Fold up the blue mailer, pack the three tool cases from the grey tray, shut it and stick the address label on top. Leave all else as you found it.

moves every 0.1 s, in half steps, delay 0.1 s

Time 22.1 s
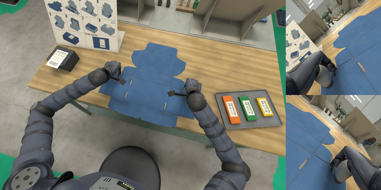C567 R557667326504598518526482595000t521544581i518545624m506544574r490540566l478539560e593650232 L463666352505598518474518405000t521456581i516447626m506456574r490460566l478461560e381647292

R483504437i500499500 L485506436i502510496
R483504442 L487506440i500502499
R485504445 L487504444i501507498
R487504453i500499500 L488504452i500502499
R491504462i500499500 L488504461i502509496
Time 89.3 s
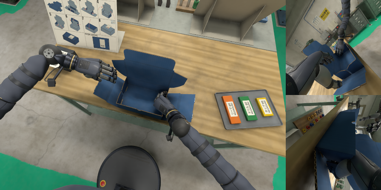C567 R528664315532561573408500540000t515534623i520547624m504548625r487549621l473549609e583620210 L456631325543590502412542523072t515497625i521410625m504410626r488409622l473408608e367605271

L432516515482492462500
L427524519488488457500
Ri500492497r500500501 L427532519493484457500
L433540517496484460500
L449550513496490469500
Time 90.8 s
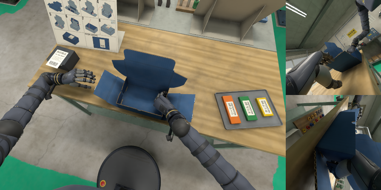C567 R528664315532561573408500540000t515534623i520547624m504548625r487549622l473550609e583620210 L431653331583555498445583502072t515497625i521410625m504410626r488409622l473408608e377619264

L522508496502500528500
Ri500492496r500499500 L522504496500500513500
L524498495498500496500
L528492493500500487500
L530486493500500482500
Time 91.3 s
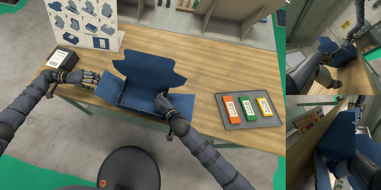C567 R528664315532561573408500540000t515534623i521546624m504548625r487549622l473550609e583620210 L437655329573568498432573502072t515497625i521410625m504410626r488409622l473408608e373618261

L531482492499502483500
L531482492499504485500
L532482493499508483500
L533484495499514483500
L535486494500518491500
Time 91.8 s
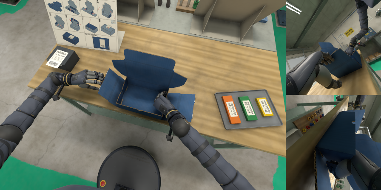C567 R528664315532561573408500540000t515534623i521546624m504548625r487549622l473550609e583620210 L445650327583556495444583504072t515497625i521410625m504410626r488409622l473408608e378622261

L535488494499518498500e519494531
L535490494498520501500
L535492494500520500500i500499500
L537492494500514500500
Rt502514496i499491496r500500501 L537494494500510500500m500499500l500499500
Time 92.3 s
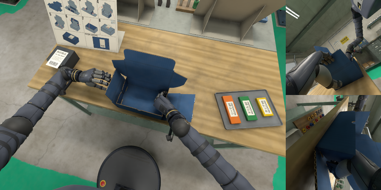C567 R528664315532561573408500540000t515534623i521546624m504548625r487549622l473550609e583620210 L455646324583552480449585513072t515497625i521410625m504410626r488409622l473408608e385622268

L534498493i499498501
L534504493501502502500t500501500r500499500
Ri497493497m500497499r501496498 L535506490i499498500
L536506492499500503500m500499500l500498499
L536508492r500499500
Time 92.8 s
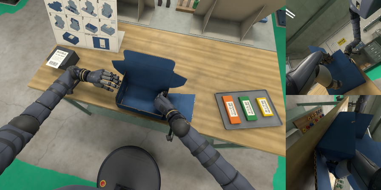C567 R528664315532561573408500540000t516533623i523546624m504548625r487549623l473550609e583620210 L464646321581553476450585516074t515498625i520409626m504409626r488409622l473408608e390623269

Ri499491496m500496498r500498499 L534508493502498504500t500499500i501501500m501500500r500501500l500499500
L530510493506498517500t500496500m500501500e488496499
L523510493507500530500t500491500i500504500m500502500l499499500
L520510495510500535500t500490500i500504500m500503500
L521512497510500535500t500501500i500502500m500501500r500502500l500502501
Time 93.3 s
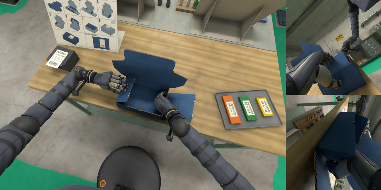C567 R528664315532561573408500540000t516533624i523546624m504547625r487548622l473550609e583620210 L473649319572566479437575519066t515492625i521411626m504411625r488409622l472408608e388622270

L516512497508500531500t500504500
L511512499509500529500t500504500i500501500m500501501r500503500l500502501
L509512500508500527500
L509512500508500527500t500498500i500503500m500503501r500503500l500503500
L508510498506500526500t500496500i500501500m500501500r500505500l500505500
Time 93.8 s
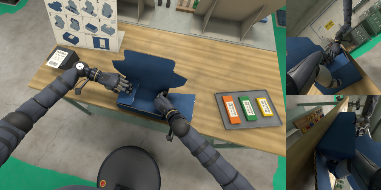C567 R528664315532561573408500540000t516533624i523546624m504547625r487548622l473550609e583620210 L475652318550585485418552524066t515493625i521413626m504413625r488412622l472411609e385618273

L508508498507500523500t500493500i500502500m500501500l500504500
L508508498507500523500l499500499
Ri497491495m501496497r500499500 L506508499507500523500l499497498
L506508499506500526500t500495500i500504500m500504500r500504500l499500498e500480524
L504510500507500530500i500504500m500505500
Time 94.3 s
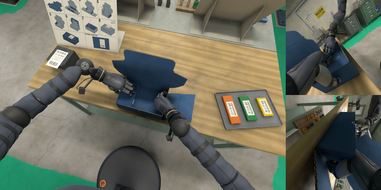C567 R528664315532561573408500540000t516533624i522546624m504547625r487548622l473550609e583620210 L476655318531595491409533527058t515488625i521415626m504414625r488417622l473419611e385615277

L504510503509500533500t500495500i500504500r500504500l499502498
L505508502509500533500t500495499i500504499m500505499r500504500l500502499
L503506501508500521500t500495499i500505499m500505499r500504500l500503500
Lt500495499i500504500m500505500r500504500l500503500
Lt500495499
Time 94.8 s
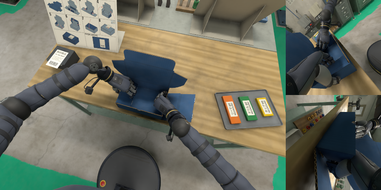C567 R528664315532561572408500540000t515533623i520546624m504548624r487548623l473550609e583620210 L476657318505600499404505528049t515483624i521420625m504419625r488423622l473421609e387610283

Lt500495499i500503500m500504500r500502500l500502500
Lt500494500i500503500m500504500r500502500l500502500
Li500504500r500502500l500502500
Lt500495500i500503500r500502500
L501502502500500504500m500504499l500501500
